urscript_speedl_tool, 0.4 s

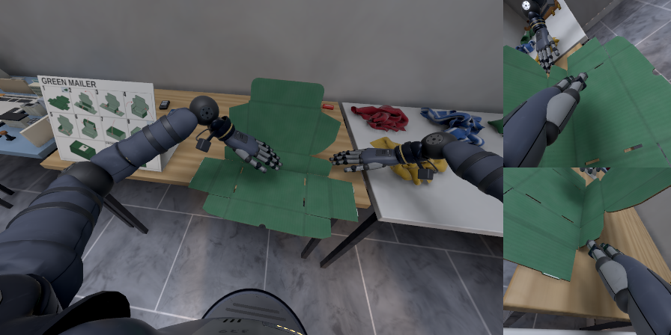R 381 508 403, -8 100 4, -88 -9 47, 29, tips 56 104 74, 27 143 97, 4 153 102, -18 145 97, -39 121 88. L -16 444 385, 1 100 0, -100 1 9, 30, tips 56 -104 74, 27 -144 97, 4 -153 102, -17 -145 97, -40 -123 85. Base. Head 8 49. Camera 1300, 0 75 66, 100 0 0

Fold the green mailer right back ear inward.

speedl(in_tool([0.000, 0.000, 0.000, 0.00, 0.00, 0.00]), a=5) # right
rq_move(177) # right
set_thumb([0.000, 0.000, 0.000]) # right
set_index([0.000, 0.000, 0.000]) # right
set_middle([0.000, 0.000, 0.000]) # right
set_ring([0.000, 0.000, 0.000]) # right
set_little([0.000, 0.000, 0.000]) # right
speedl(in_tool([-0.019, -0.029, -0.007, 0.00, 0.00, 0.28]), a=5) # left
rq_move(176) # left
set_thumb([0.000, 0.000, 0.000]) # left
set_index([0.000, 0.000, 0.000]) # left
set_middle([0.000, 0.000, 0.000]) # left
set_ring([0.000, 0.000, 0.000]) # left
set_little([0.000, 0.000, 0.000]) # left
set_base([0.000, 0.000, 0.000])
set_head([0.00, 0.00])
